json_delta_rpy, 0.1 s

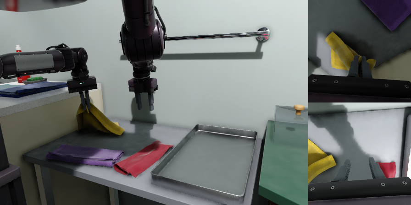R 552 21 851, 14 0 -99, 0 -100 0, 45. L 442 241 864, 10 0 -99, -70 71 -8, 5. Base. Camera -257 -432 1104, 86 44 -25, 44 -90 -4

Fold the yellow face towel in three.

{"right": {"position": {"x": -7.5, "y": 1.2, "z": 3.3}, "rotation": {"roll": 0.2, "pitch": -2.2, "yaw": 1.0}, "grip": 0.36}, "left": {"position": {"x": 2.3, "y": -1.5, "z": 8.3}, "rotation": {"roll": -0.2, "pitch": -0.5, "yaw": 0.8}, "grip": 0.04}}
